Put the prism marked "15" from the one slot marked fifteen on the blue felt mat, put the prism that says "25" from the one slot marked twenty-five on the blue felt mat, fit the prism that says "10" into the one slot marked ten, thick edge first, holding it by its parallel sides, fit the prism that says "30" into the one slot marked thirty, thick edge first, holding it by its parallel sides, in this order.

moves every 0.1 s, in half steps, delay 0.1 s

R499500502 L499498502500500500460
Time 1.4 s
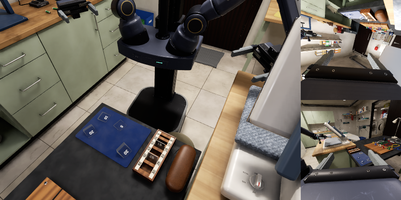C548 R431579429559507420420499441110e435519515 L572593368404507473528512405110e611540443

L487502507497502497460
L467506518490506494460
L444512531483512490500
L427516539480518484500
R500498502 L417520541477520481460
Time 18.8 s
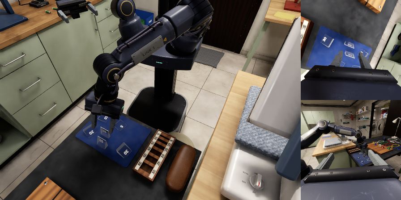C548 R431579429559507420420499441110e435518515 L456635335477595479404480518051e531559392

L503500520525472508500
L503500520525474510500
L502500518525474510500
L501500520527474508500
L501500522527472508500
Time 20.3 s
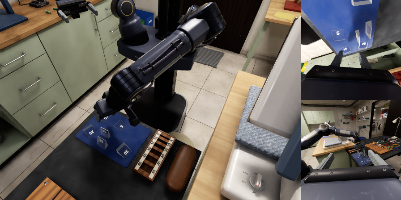C548 R431579429559507420420499441110e435519515 L456636350453586520430478432051e541566387

L500498516525474508500
L500496516525474508500
L499496513525472510500
L499498511525474510500
L499500511523476509500
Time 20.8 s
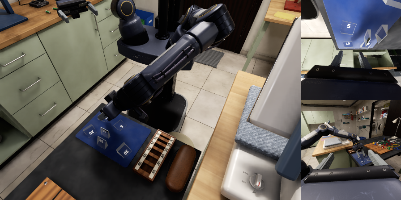C548 R431579429559507420420499441110e435519515 L456636353440576526451491413051e548567386

L499502511518480506500
L499512513511488503500
L497522513
L498518509
hold
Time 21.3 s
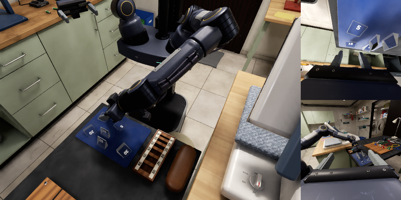C548 R431579429559507420420499441110e435519515 L455639356435571527462500407051e551569385

hold
hold
L495518505
L490538509
L490540509502500500500
L491530506e494528491
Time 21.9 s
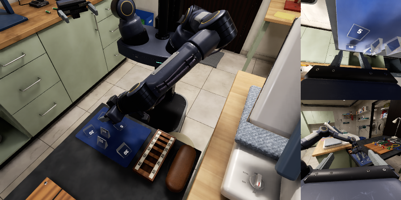C548 R431579429559507420420499441110e435519515 L453644357435571527462500407051e550571384

L495518505
L499508502
hold
L502500501
L502500501500500500460
L502500501500500500460
L502500501500500500460
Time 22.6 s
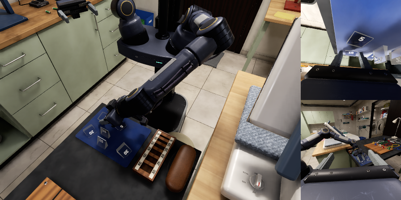C548 R431579429559507420420499441110e435518515 L452648358435571527462500407051e549575383

hold
L500500502500500500460
L500500502500500500463
hold
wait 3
L502476501
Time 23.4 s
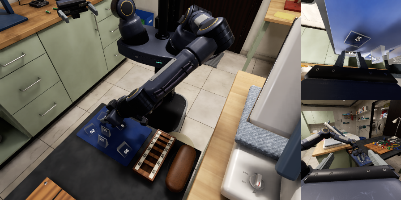C548 R431579429559507420420499441110e435518515 L452648357434571527462500407036e549575383

L506456500
L516450496494504500500
L525462492489510497500
L528476489480516495500
L525490492473520492500
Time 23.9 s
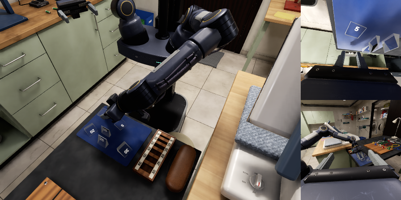C548 R431579429559507420420499441110e435518515 L455640356436572526459497409036e551569385

L529496491471522491500
L536496487469522491500
L539496484469522491500
L539496484471522491500
L537496483471522493500
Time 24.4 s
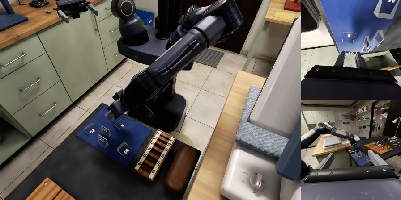C548 R431579429559507420420499441110e435518515 L463638353446583517441478422036e553562388

L539496484469522493500
L539496484469522491500
L537496485471522491500
L537496483471524491500
L539494482471522491500e521484511
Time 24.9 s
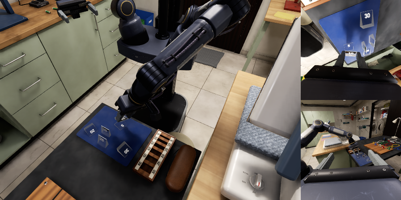C548 R431579429559507420420499441110e435518515 L473638348455589503425464444036e557556391

L539494482469522491500
L539494482469522491500
L537494483469522491500
L537494485469522491500
L537492483471522493500
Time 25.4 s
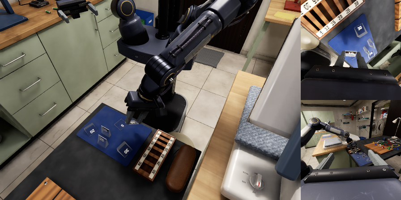C548 R431579429559507420420499441110e435518515 L483637343461591487413459472036e562550395

L537492483471522493500
L537494483471522491500
L537492483469522491500
L535492483469522493500
L535492483469522493500
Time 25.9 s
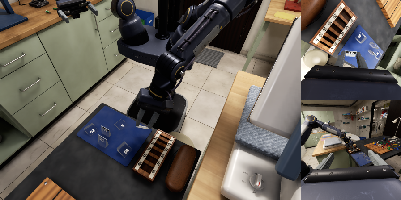C548 R431579429559507420420499441110e435518515 L493635338464588469407463502036e567545399

L537492485471522491500
L535492485471522491500
L535490483469522491500
L535492483469522491500
L529492485471522493500
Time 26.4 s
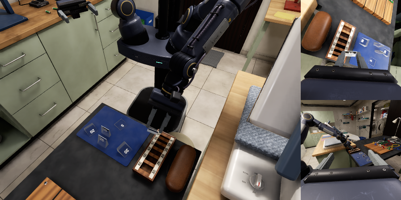C548 R431579429559507420420499441110e435518515 L502633333462580454408475531036e571541404

L526494487471520493500
L522498490476516494500
L515502494484510496500
L511516495493506498500
L510524498
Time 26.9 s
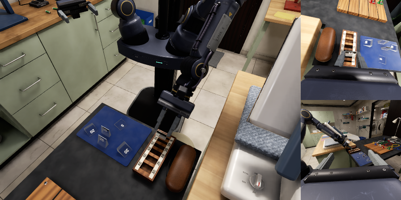C548 R431579429559507420420499441110e435518515 L508633330458571443414489549036e566536408

L508520500
hold
hold
hold
L500504500
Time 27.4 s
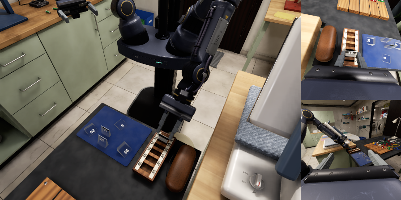C548 R431579429559507420420499441110e435518515 L509637329458571443414490551036e562537407

L500508500e477500498
L500510502e473500499
L500508502e481502497
L504506501e493504496
L504502499e497502497
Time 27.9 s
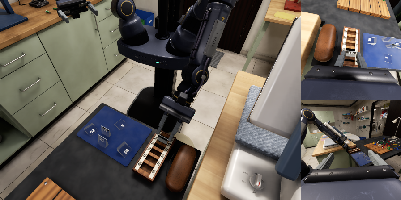C548 R431579429559507420420499441110e435519515 L509639329458571443414490550036e558537406

L502502501498500499500e484500500
L500502502497500495500e468496504
L499504502496498493500e458494506
L499502502494498493500
hold
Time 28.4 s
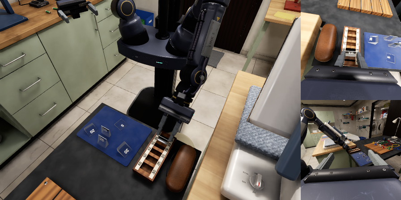C548 R431579429559507420420499441110e435519515 L509640329461571441414494550036e552536407

hold
hold
L500508502499500496500
L499514502496500493500
L499512502496500493500
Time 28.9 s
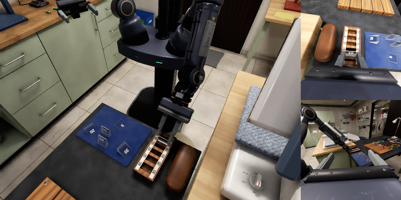C548 R431579429559507420420499441110e435519515 L509641329463571440414497550036e547536407

L500504502497500497511
hold
hold
hold
hold
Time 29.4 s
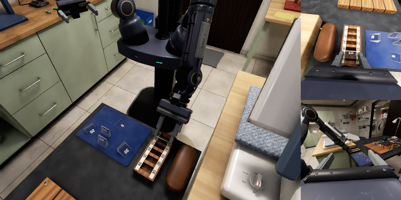C548 R431579429559507420420499441110e435519515 L509643329464571439414500550047e541536408

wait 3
L504476507
L505456511
L499450511504492501500
L489460505509482502504
L479476499513472503500
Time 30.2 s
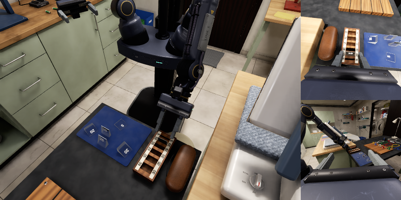C548 R431579429559507420420499441110e435519515 L509636331466571439412499548047e547532412

L474490494513468503500
L471496493515464502500
L471498493515464502500
L473500492515466502500
L473498492513466501500
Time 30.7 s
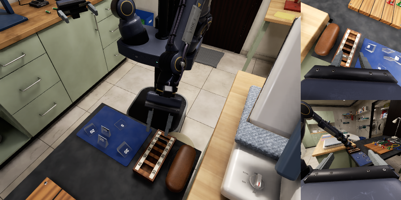C548 R431579429559507420420499441110e435519515 L502633329482578441402492520051e538532414

L471498493513464503500
L469500493515464502500
L471502493515466502500
L472504495515466502500
L472504495513464503500
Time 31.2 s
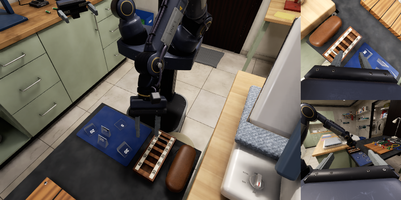C548 R431579429559507420420499441110e435519515 L495633327498586449401490487051e527537412

L470504495513464503500e464538480
L472506495515466501500e469542477
L472508495515464502500
L470508495513466503500
L470508495513466503500
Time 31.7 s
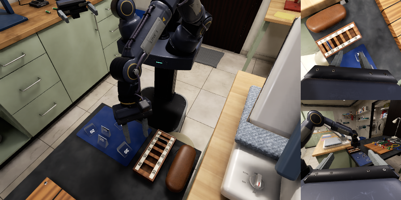C548 R431579429559507420420499441110e435518515 L486635325511592462411492454051e518547407

L470508495515466502500
L472508495515466502500
L476508496513468503500
L483508498511472501500
L487516499506484500500
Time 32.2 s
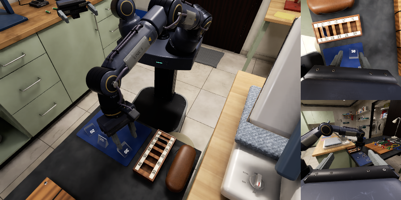C548 R431579429559507420420499441110e435518515 L478637323519596479430498428051e510565400

L489524497
L493518498
hold
hold
hold
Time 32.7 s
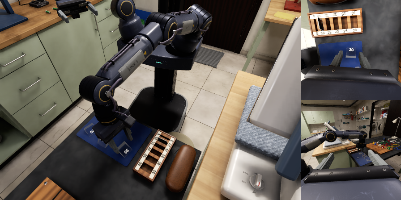C548 R431579429559507420420499441110e435518515 L476641323520597484436500424051e507575397

hold
L502518500
L504536499498498500500
L504540499
L502526500
L500514500
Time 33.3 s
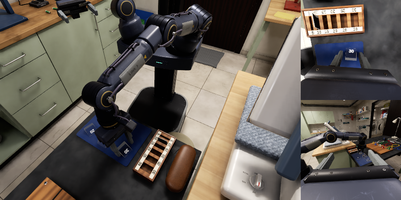C548 R431579429559507420420499441110e435518515 L476647322520596483436500423051e507577397

hold
L502498501
L503498503500500502460
L502498501500500502460
L502498501500500500460
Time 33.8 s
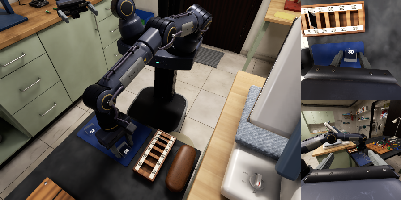C548 R431579429559507420420499441110e435518515 L476649322520597483436500423051e507579396

hold
hold
L502498501500500500463
hold
hold
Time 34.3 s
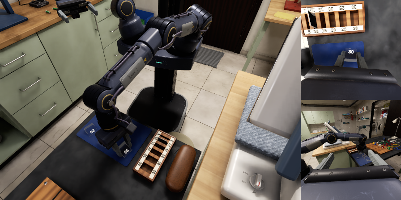C548 R431579429559507420420499441110e435518515 L476649322520597483436500423036e507579396

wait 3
L503494505500496500500
L503490512500492500500
L504490517500484500500
L507492521500476500500
L508498523500472500500
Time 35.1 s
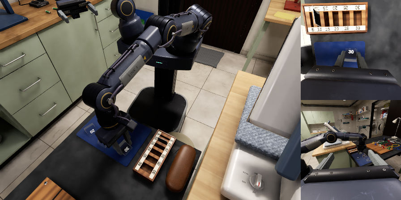C548 R431579429559507420420499441110e435518515 L476648324521597485441500419036e507577397

L508500523500472500500
L507502519500478500500
L505502513500484500500
L504504509500490500500
L501504506500496500515
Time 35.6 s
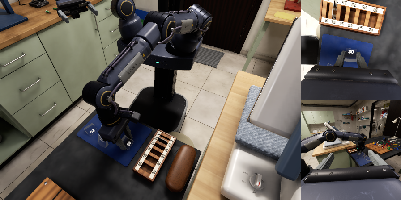C548 R431579429559507420420499441110e435518515 L477648328524597489460500408036e506575398

hold
hold
hold
hold
hold
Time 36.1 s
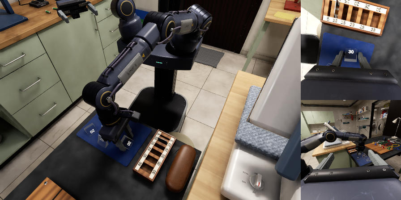C548 R431579429559507420420499441110e435518515 L477649329524597490462500408051e506575398

L502498501500498502500
L504498501502498508500
L504498501506500515500
L506496500510500524500
L506494500514500530500
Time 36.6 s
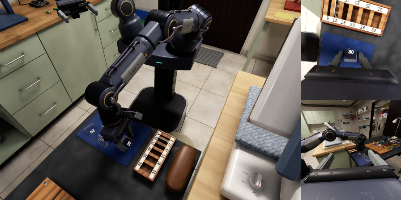C548 R431579429559507420420499441110e435518515 L477649329519598492462500407051e508573398

L506492500513500534500
L504492501513500534500
L504492501515500533500
L504492499515500535500
L506490499515500535500
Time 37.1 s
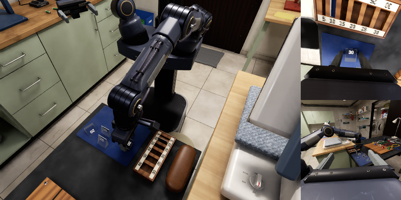C548 R431579429559507420420499441110e435518515 L478647329490599504462500407051e521568392

L506488500513500536500
L504488501513500536500
L506488500515500535500
L506488499515500535500
L506488500515500535500
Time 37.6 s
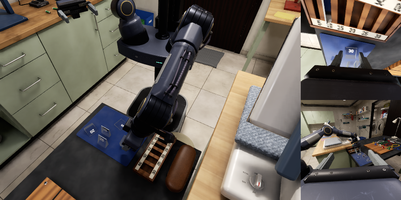C548 R431579429559507420420499441110e435518515 L479645328459590516462500407051e535570387

L506486500513500534500
L506488500511500528500
L504490501510500522500
L502494501506500515500
L500496502502500508500
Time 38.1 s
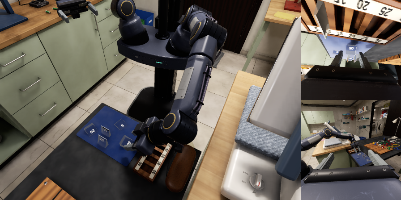C548 R431579429559507420420499441110e435518515 L480642328437573526462500407051e544577383

hold
L500498502
hold
L500500502
L495514505
L491526506502502500500
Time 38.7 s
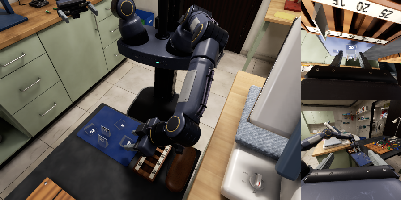C548 R431579429559507420420499441110e435518515 L480642328434571526462500407051e545578382

L491528506
L495520503
L497512503
L499506502
hold
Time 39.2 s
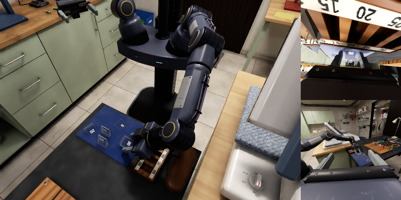C548 R431579429559507420420499441110e435518515 L478648328435570528461501408051e543582382

hold
L502498501500500498460
L502498501500500498460
L500498502498500500460
hold
L502498501500500500460
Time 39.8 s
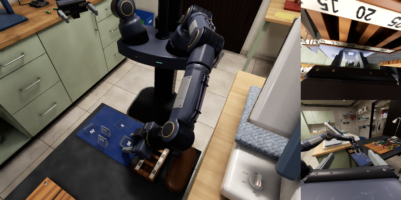C548 R431579429559507420420499441110e435518515 L478648328435571527461500408042e543582382

L502498501500500500490
L500498502500500500490
L500498502500500500490
hold
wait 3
L502476501
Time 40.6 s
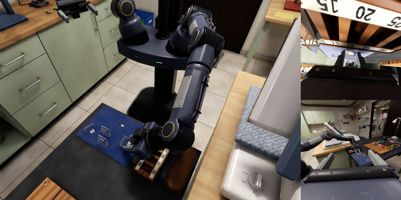C548 R431579429559507420420499441110e435518515 L478648328435571527461500408036e543582382

L504456499498502500500
L507448494494506500500
L511462493487510497500
L512476491478516493500
L511488493473520492500
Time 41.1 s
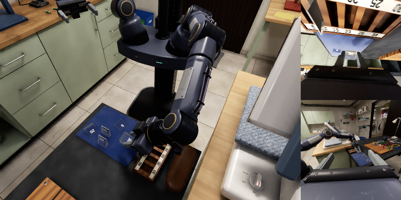C548 R431579429559507420420499441110e435518515 L480639327438574526457494410036e543577383

L508492492471522493500
L510492491469522491500
L512492491469522491500
L512492489469522491500
L514492488471522493500
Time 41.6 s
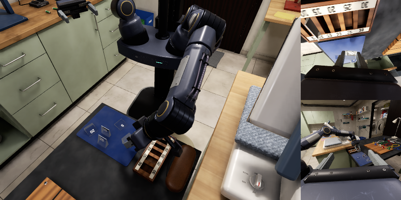C548 R431579429559507420420499441110e435518515 L482637324448584516438476425036e542570385

L513492486471522493500
L514494488471520491500
L511492487469522491500
L511492487469522491500
L513494486471520493500
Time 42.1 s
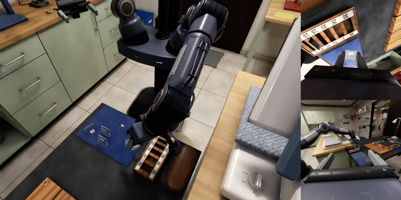C548 R431579429559507420420499441110e435518515 L485636320456590502423464448036e542563388

L513494486469522493500
L511494487469522493500
L511494487471522491500
L513494484471522491500
L513494484469520491500
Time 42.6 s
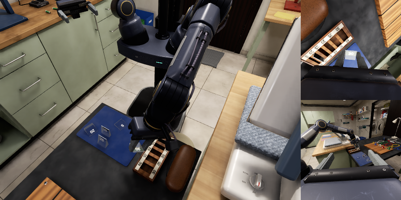C548 R431579429559507420420499441110e435518515 L488635316462591485412459475036e544557391

L511494487469520493500
L511494487471522493500
L511496485471522493500
L511496485469522493500
L511494487469522491500
